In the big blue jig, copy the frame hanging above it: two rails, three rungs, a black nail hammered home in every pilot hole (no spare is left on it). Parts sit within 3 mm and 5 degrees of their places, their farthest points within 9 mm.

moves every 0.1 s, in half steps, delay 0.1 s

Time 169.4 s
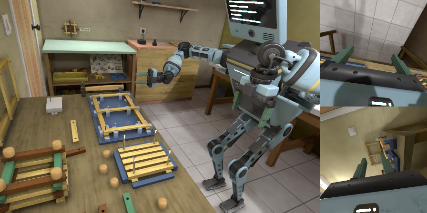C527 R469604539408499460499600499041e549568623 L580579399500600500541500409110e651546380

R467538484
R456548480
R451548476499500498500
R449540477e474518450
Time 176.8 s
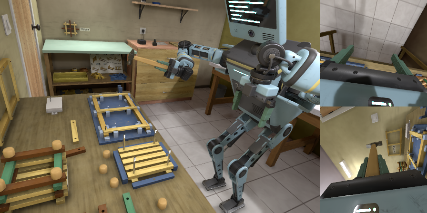C527 R499574529412472462475596487026e549565624 L580579399500600500541500409110e651546380

R500498500
hold
hold
R479650488520498459500e487518482
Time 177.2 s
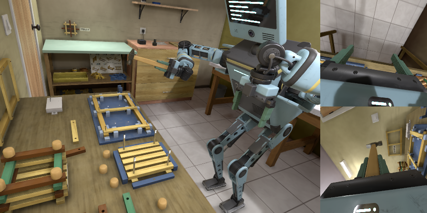C527 R499574529412472462475596487026e549565624 L580579399500600500541500409110e651546380

R467754482533496430500e477528467
R493570497508498484500e495510493
R523342511478502548500e515484524
R508450504494502509500e505490511
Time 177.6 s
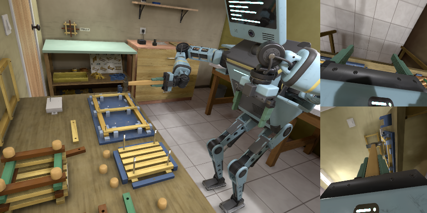C527 R496594528409491459492600495026e548567623 L579579399500600500541500409110e651546380

R484660492520498456500e484522474
R493554497506500488500e496508498
R520340510477502551500e515482524
R508450504495500511500e506490508
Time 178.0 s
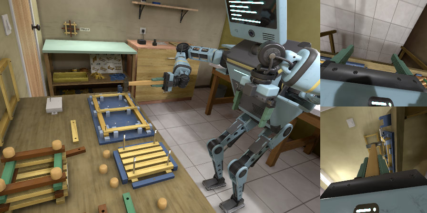C527 R496594528409492459493600495026e548567623 L579579399501600500541500409110e651546380

R484656492520498456500e485520479
R493556497505500487500e495512493
R519340509476502549500e514484522
R508452504495502511500e504490509
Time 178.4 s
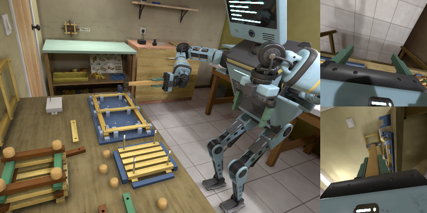C527 R496594528409491459493600495026e548567623 L579579399500600500541500409110e651546380

R484658492520500456500e483518476
R493552497505500489500e495506496
R520340510477500551500e516482526
R508450504495500511500e507488513
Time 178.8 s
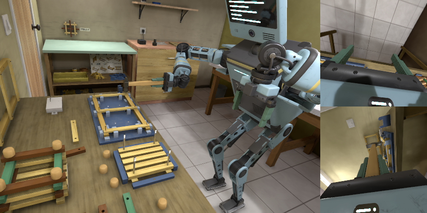C527 R496594528409491459493600495026e548567623 L579580399501600500541500409110e651546380

R484658492520500456500e483520476
R493552497505500489500e495512493
R520340510477500551500e517484527
R508450504495500511500e506490508
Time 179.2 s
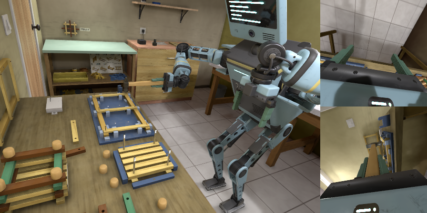C527 R496594528409491459493600495026e548567623 L579580399501600500541500409110e651546380

R486658490520500456500e481520470
R492554496505500489500e493510490
R517340510477502551500e515486524
R508450504494502509500e505490511
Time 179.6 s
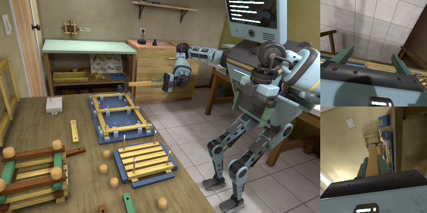C527 R496595528409491459492600495026e548567622 L579580399501600500541500409110e651546380

R487658492519500454500e483516476
R493556497506498488500e497508495
R517340510477500551500e516482526
R508452504494500512500e505490511
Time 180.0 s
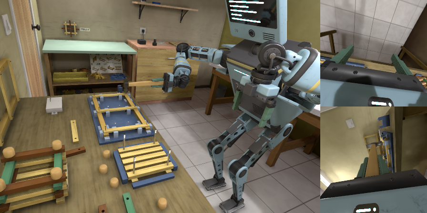C527 R496595528409492459493600495026e548567623 L579580399501600500541500409110e651546380

R486658490520500456500e483522476
R493556497506500488500e495512493
R520338510476502552500e514484522
R508450504495502511500e505492511
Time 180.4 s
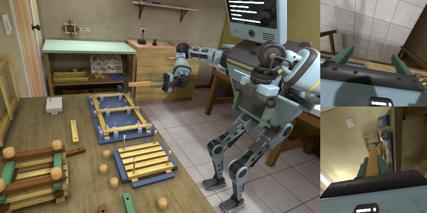C527 R496595528409491459493600495026e548567622 L579580399501600500541500409110e651546380

R486660490521500453500e483518476
R493554497505498489500e495506493
R519340509476500552500e515484524
R508450504495502511500e505492511
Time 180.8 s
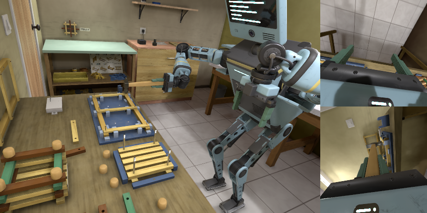C527 R496595528409491459492600495026e548567622 L579580399501600500541500409110e651546380

R484660492522500455500e482520471
R492554499506500488500e497510495
R518340512476500552500e516482526
R508452504494500512500e505492511
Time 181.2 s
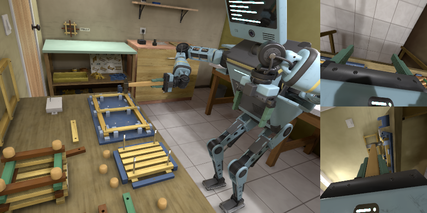C527 R496595528409492459493600495026e548567623 L579579399500600500541500409110e651546380

R486660490519500454500e483522476
R493556497506500488500e495510493
R519340509477500551500e515480524
R508450504494500512500e505490507
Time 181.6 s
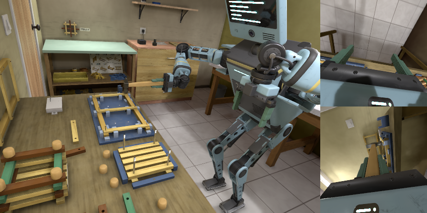C527 R496595528409491459493600495026e548567622 L579579399500600500541500409110e651546380

R486660490520500456500e481520474
R493554497506500488500e495512493
R520340510477502551500e515484528
R508452504495502511500e505492511
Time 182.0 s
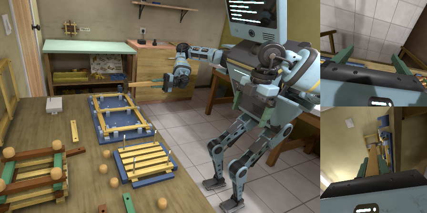C527 R496595528409492459493600495026e548567622 L579580399501600500541500409110e651546380

R484658492519500454500e483522473
R493556497505500487500e495510493
R523314511473500559500e517480527
R530296515475500555500e521470532
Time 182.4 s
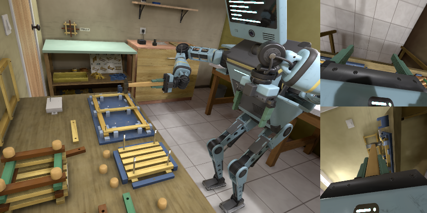C527 R496595528409491459493600495026e548567623 L579580399501600500541500409110e651546380

R519418509489500525500e507492510
R501494502e500502500
Re498498497
R500498500
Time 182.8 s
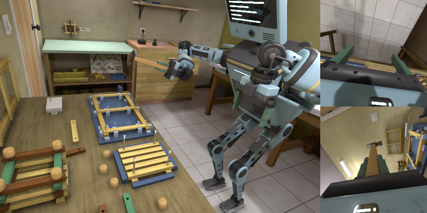C527 R499576529412472461475596487026e549566624 L580579399500600500541500409110e651546380

R502496499498500504500
hold
hold
hold
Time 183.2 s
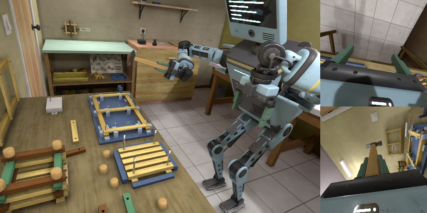C527 R499576529412472461475596487026e549565624 L580579399500600500541500409110e651546380

hold
R477652489518500460500e485524479
R466758483532500431500e474540460
R492578496508500484500e492516489
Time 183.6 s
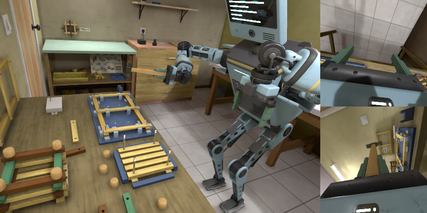C527 R496604527409501459502600499026e546570619 L580579399500600500541500409110e651546380

R521348509479500550500e513480525
R506460505496500508500e505488511
R483662493521500453500e484522474
R493552497506500488500e496512491
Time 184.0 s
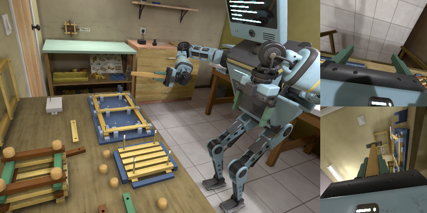C527 R496605527409501459501600499026e546570619 L580579399500600500541500409110e651546380

R520346510478500548500e515480524
R506450505496502505500e507486513
R484658492521500453500e483524470
R493552497506500488500e496512491
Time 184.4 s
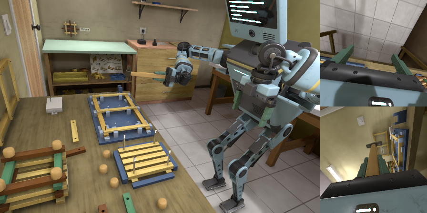C527 R496604527409502459502600499026e546570619 L580579399500600500541500409110e651546380

R520350510479500547500e516484526
R508454504497500507500e507490510
R486656490519500454500e483522473
R493550497505500489500e495510493
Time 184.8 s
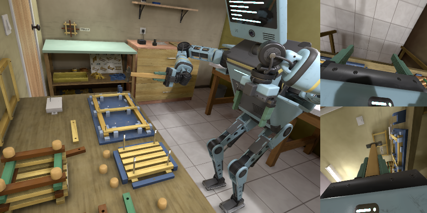C527 R496604527409502459503600500026e546570619 L580579399500600500541500409110e651546380

R518350512479500547500e516486523
R506454505497502507500e505486511
R487658492521500453500e482522468
R493552497505500489500e494508492
